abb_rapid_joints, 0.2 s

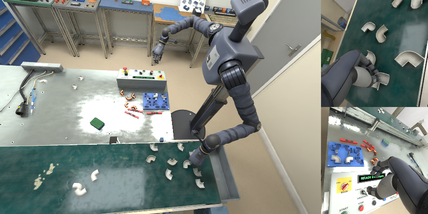R joints 57 69 -68 118 86 -51 -17, 450 -218 275, -1 0 -100, 51 86 0, 32, tips 15 23 125, 24 70 125, 7 70 125, -10 40 66, -21 39 60. L joints -46 25 48 121 35 -75 31, 199 540 151, -14 -17 -98, -61 -76 22, 0, tips 15 -38 124, 17 -53 126, 7 -44 74, -10 -41 66, -22 -39 59. Torso joints 825. Base. Camera 506 752 1011, -9 -56 -83, -99 -2 13
T_ROB_R: MoveAbsJ [56.6,69.5,-67.8,117.8,86.2,-51.5,-16.7], vmax, fine, tool0;
T_ROB_R: g_MoveTo 31.6;
T_ROB_R: Set_thumb [15.0,23.2,124.7];
T_ROB_R: Set_index [23.8,69.5,125.4];
T_ROB_R: Set_middle [6.6,70.1,125.4];
T_ROB_R: Set_ring [-9.5,40.0,66.0];
T_ROB_R: Set_little [-20.8,39.2,59.8];
T_ROB_L: MoveAbsJ [-46.2,24.9,48.4,121.2,35.3,-74.8,30.6], vmax, fine, tool0;
T_ROB_L: g_MoveTo 0.0;
T_ROB_L: Set_thumb [15.2,-37.5,124.4];
T_ROB_L: Set_index [16.6,-53.5,125.8];
T_ROB_L: Set_middle [6.7,-43.6,74.2];
T_ROB_L: Set_ring [-10.1,-40.6,65.6];
T_ROB_L: Set_little [-21.6,-39.0,59.3];
Set_torso [824.6];
Set_base [0.0,0.0,0.0];

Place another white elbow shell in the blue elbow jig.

T_ROB_R: Set_thumb [14.9,23.4,124.7];
T_ROB_R: Set_ring [-9.6,40.5,65.5];
T_ROB_R: Set_little [-21.0,39.3,59.5];
T_ROB_L: MoveAbsJ [-46.3,24.7,48.3,121.2,35.2,-74.7,30.6], vmax, fine, tool0;
T_ROB_L: Set_thumb [15.2,-40.8,124.3];
T_ROB_L: Set_index [16.4,-50.6,124.9];
T_ROB_L: Set_middle [6.7,-43.6,74.3];
T_ROB_L: Set_ring [-10.1,-40.7,65.4];
T_ROB_L: Set_little [-21.3,-39.2,58.6];
Set_base [-0.1,0.0,0.0];
